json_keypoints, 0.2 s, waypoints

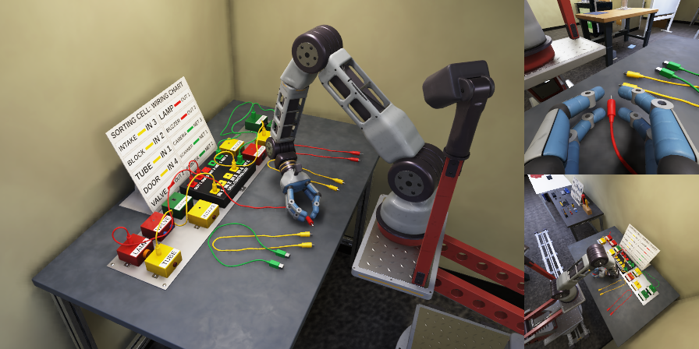R 582 65 29, -65 63 -43, 70 72 0, 19, tips 18 -17 146, 18 17 146, -18 17 146, -18 -17 147. Base. Camera 270 1028 930, 35 -72 -60, -91 -42 -2
{"arm": {"points": [659.8, -10.7, 80.5, 568.5, 50.9, 29.2, 595.3, 78.6, 29.3], "thumb": [18.4, -17.3, 146.5], "index": [18.4, 17.2, 146.4], "middle": [-18.4, 17.0, 146.5], "ring": [-18.4, -17.4, 146.5]}, "base": [0.0, 0.0, 0.000]}

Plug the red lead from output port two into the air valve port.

{"arm": {"points": [659.7, -10.7, 77.6, 568.4, 50.9, 26.2, 595.3, 78.6, 26.3], "thumb": [18.3, -15.9, 146.5], "index": [18.4, 15.9, 146.4], "middle": [-18.4, 15.7, 146.5], "ring": [-18.4, -16.1, 146.5]}, "base": [0.0, 0.1, 0.000]}
